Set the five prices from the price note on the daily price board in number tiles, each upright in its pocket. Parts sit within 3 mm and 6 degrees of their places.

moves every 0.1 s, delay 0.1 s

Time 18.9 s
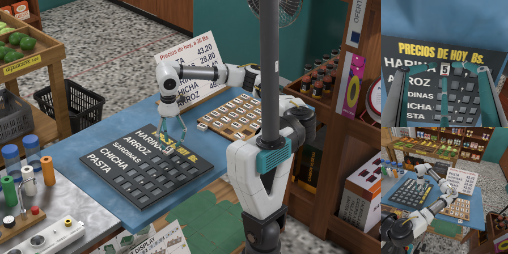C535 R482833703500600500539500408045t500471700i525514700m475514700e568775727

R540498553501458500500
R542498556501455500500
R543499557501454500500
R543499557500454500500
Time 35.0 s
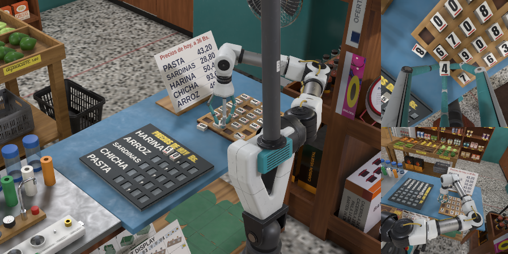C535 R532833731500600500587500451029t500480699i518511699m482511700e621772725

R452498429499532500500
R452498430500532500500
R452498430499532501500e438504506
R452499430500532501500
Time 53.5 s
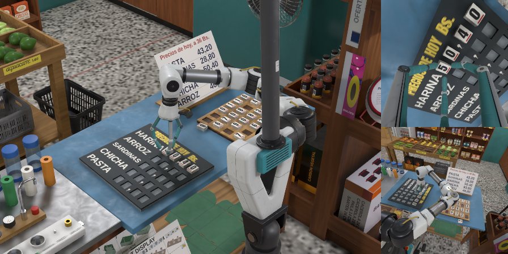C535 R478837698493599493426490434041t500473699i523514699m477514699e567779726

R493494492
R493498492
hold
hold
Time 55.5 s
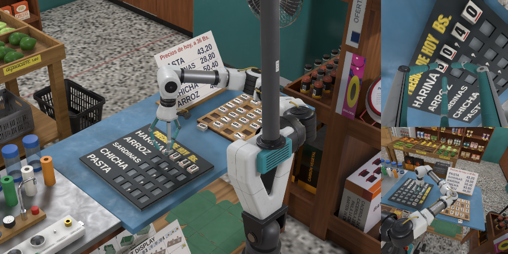C535 R476837696493600493426490434041t500473700i523514699m477514699e565780726

hold
R500495498t500498500
R500489498
R502481500502500498500t500499500
R505475503506500494500t500501500
R506473504507500492500
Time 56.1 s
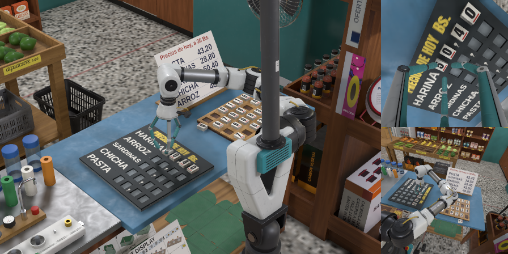C535 R476834696494600494426491434042t500471700i523514699m477514699e564777726

R505473503e491477499
R503478501e496480500
hold
R501493499
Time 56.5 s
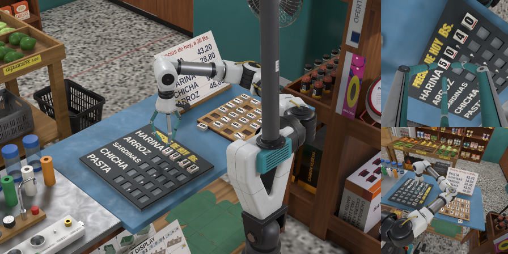C535 R478826698500600499425499433042t500472700i523514699m477514699e561770725

hold
hold
hold
R503502502501497500500
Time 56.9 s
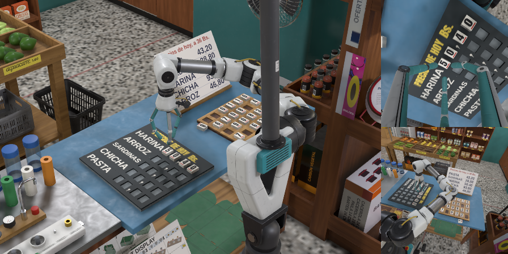C535 R478826698500600499425500433042t500472700i523514699m477514699e561770725

R508504507501494500500
R518505515501486500500
R527504524500479500500
R540504536500469500500
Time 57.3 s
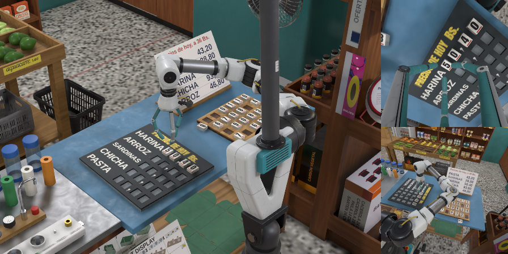C535 R483827702500600500434500425042t500472700i523514699m477514699e566771727

R549503545500462500500
R556503551500456500500
R559502553500454500500
R559502554500453500500
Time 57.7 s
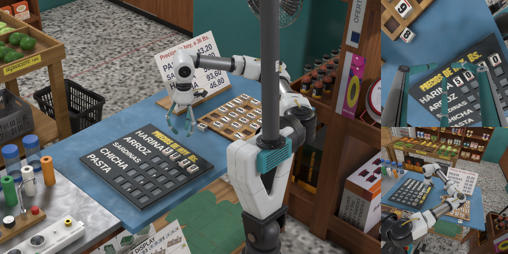C535 R499828717499600500472500404042t500472700i523514699m477514699e586771730

R559502554500452499500
R559502554501452499500
R560502554501452499500
R560502554501452500500
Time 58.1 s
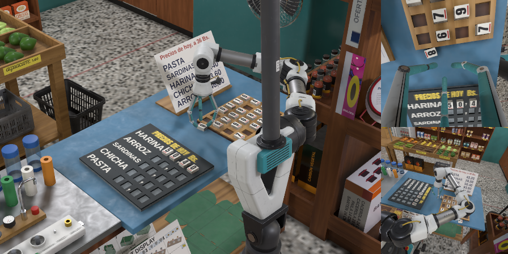C535 R518830734500600500523500403042t500472700i523514699m477514699e605771729

R560502554500452500500
R559502555500452500500e547495488
R559502555501453500500
R559502555501453500500
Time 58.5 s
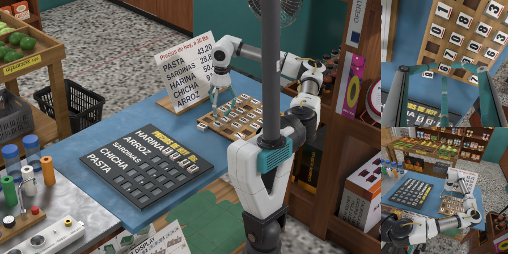C535 R537831752500600499568500427042t500472700i523514699m477514699e621770725

R560502554501452500500
R560502554501452500500
R559502554501452500500
R557502551501454500500
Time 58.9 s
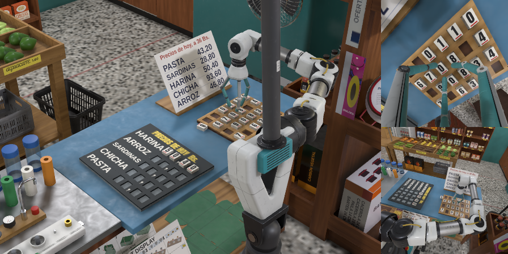C535 R556832770500600499595500470042t500472700i523514699m477514699e630770721

R553502548501457500500
R546504541501463500500
R537506533501470499500
R527507523501478499500
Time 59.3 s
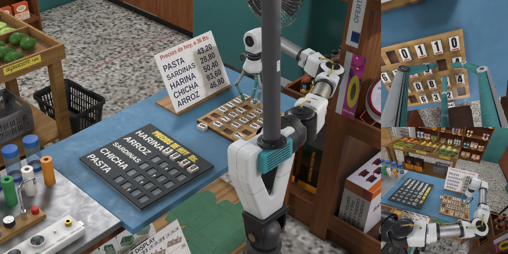C535 R571833784499600499599501512042t500472700i523514699m477514699e633770720

R518507515501486499500
R510505507501492500500
hold
hold
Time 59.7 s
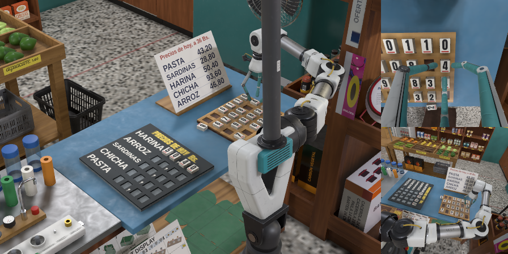C535 R576836788500600500597500525042t500472700i523514699m477514699e634770720

hold
hold
R499504498500501500500
R499509498
R499512498
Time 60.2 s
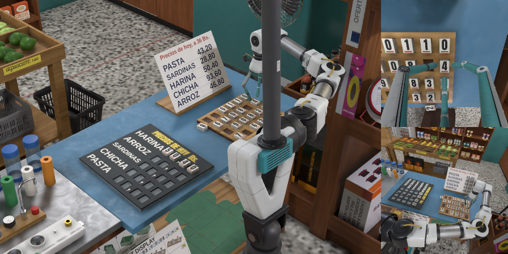C535 R576836788500600500597500525042t500472700i523514699m477514699e634771720

R499511498
R500507498
hold
hold
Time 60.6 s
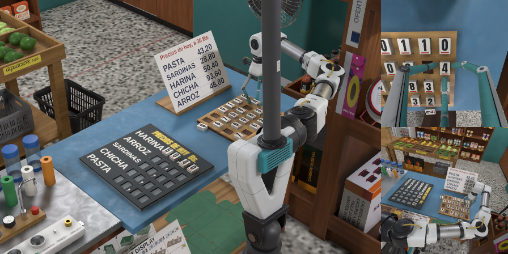C535 R576840788500600500597500524042t500472700i523514699m477514699e634771719

R500499499
hold
hold
Rt500508500i494496500m506496500
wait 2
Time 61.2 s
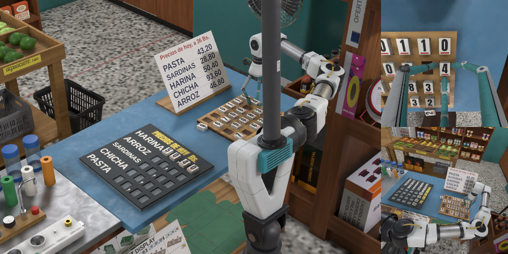C535 R576840788500600500597500524034t500477700i520512699m480512699e634771719

Rt500503500i496498500
Rt500504499i494496500m504498500
Rt500506498i493495499m505497499
Rt500507498i492493498m507496499
R500499498t500507497i491492496m507495498
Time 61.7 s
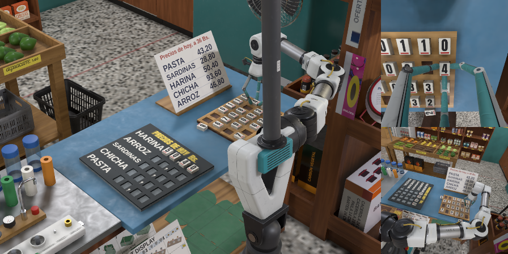C535 R576840788500600500597500524030t500479700i519511701m482511700e634771719

Rt500508497i489491495m508495497
hold
hold
hold
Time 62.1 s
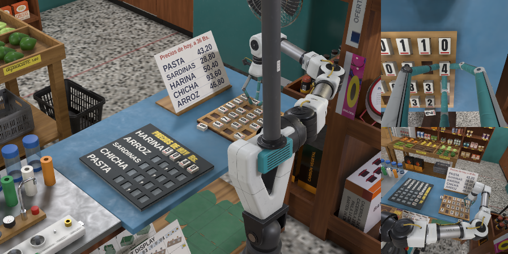C535 R576840788500600500597500524029t500479699i518511700m482510700e634771719

R500492498
R499485498
R496479495500502500500
R491478491500504500500
R482482482500508500500e495494503
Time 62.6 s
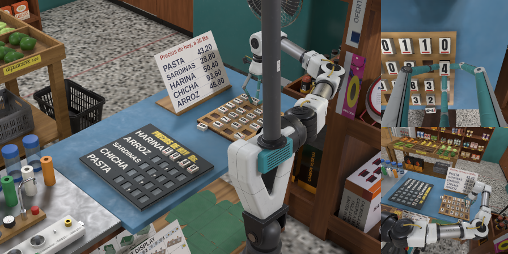C535 R575837787500600500597500523029t500479699i518511700m482510700e634770720

R472486473500512500500
R460491461500517500500
R450495451500521500500
R443497445500524500500
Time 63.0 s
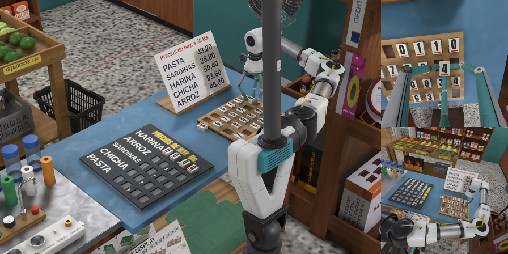C535 R566833779500600500600500510029t500479699i518511700m482510700e633769720

R440498442500525500500
R440499441499526500500
R440499441499526500500e472503511
R440499441499526500500
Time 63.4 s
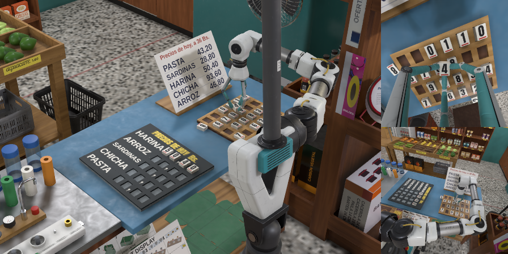C535 R547833762500600500599500483029t500479699i518511700m482510700e626771723

R439498442500526500500
R439498441500526500500
R439498442500527500500
R440498441499527501500
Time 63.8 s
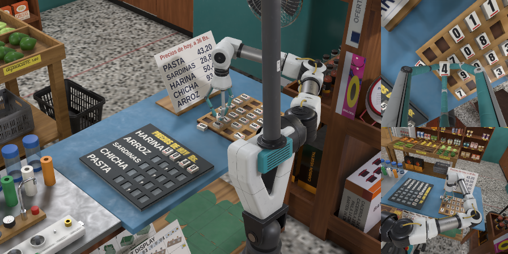C535 R528833744500600500590500456029t500479699i518511700m482510700e612772727

R440499442499526501500e446503508
R440499441499526501500
R440499442500526500500
R440498442500526500500
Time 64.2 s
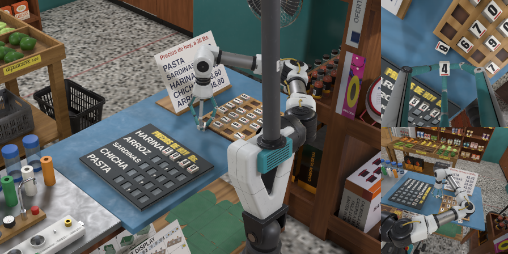C535 R509833726500600500574500433029t500479699i518511700m482510700e594772730

R440499442500526500500
R440499441500526500500
R440499441500526501500
R443499444500525501500
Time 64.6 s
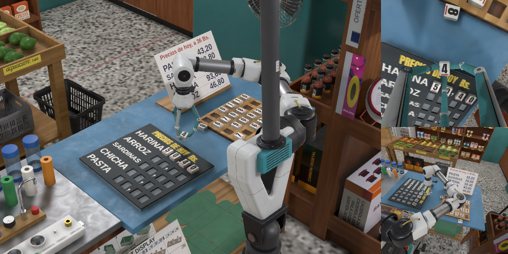C535 R489833709500600500552500415029t500479699i518511700m482510700e571773728

R446499448500524501500
R454501455500520500500
R462504463500516500500
R474507473500512501500
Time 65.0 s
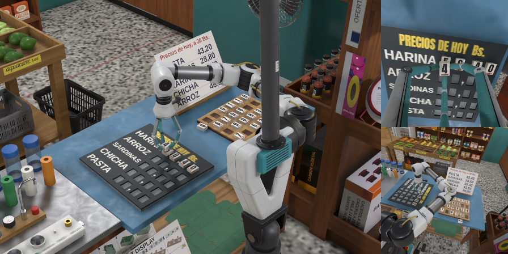C535 R473833693500600500529500404029t500479699i518511700m482510700e553774722

R483508482500508501500
R491506490
hold
hold
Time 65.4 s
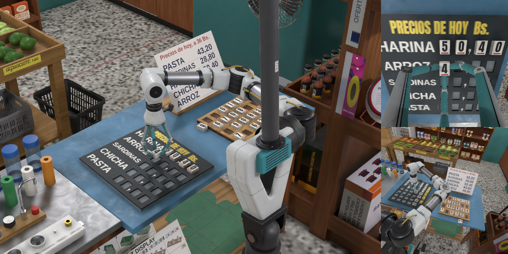C535 R467835688500600500521500402029t500479699i518511700m482510700e548775720

hold
hold
R500503499500501500500
R501507499
R501509499
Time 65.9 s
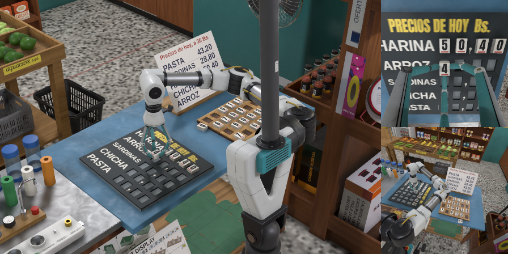C535 R467836687500600500520500402029t500479699i518511700m482510700e549776720

R500508499501501500500
R500506499
R500505498
R500505498
